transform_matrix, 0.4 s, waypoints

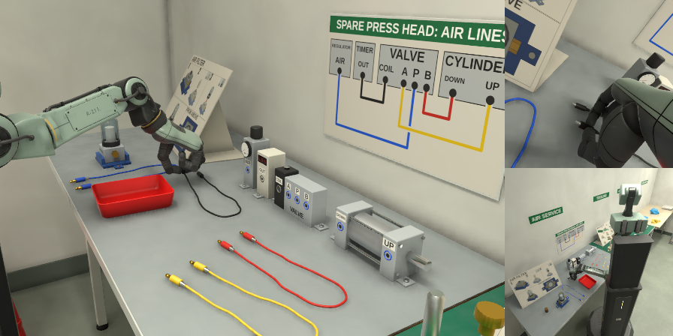R 250 416 22, -8 10 -99, 84 55 -1, 0, tips 23 44 128, 26 67 130, 8 53 78, -14 50 70. Base. Camera 741 -623 455, -26 90 -34, 96 28 0
matrix: -0.542 0.837 -0.078 0.250 0.830 0.548 0.102 0.416 0.128 -0.009 -0.992 0.022; gripper: 0.000; thumb: 0.023 0.044 0.128; index: 0.026 0.067 0.130; middle: 0.008 0.053 0.078; ring: -0.014 0.050 0.070
base: 0.000 0.000 0.000

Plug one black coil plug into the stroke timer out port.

matrix: -0.023 0.995 -0.099 0.306 0.969 0.047 0.243 0.383 0.246 -0.090 -0.965 0.043; thumb: 0.025 0.061 0.118; index: 0.028 0.049 0.119; middle: 0.008 0.054 0.076; ring: -0.014 0.052 0.067
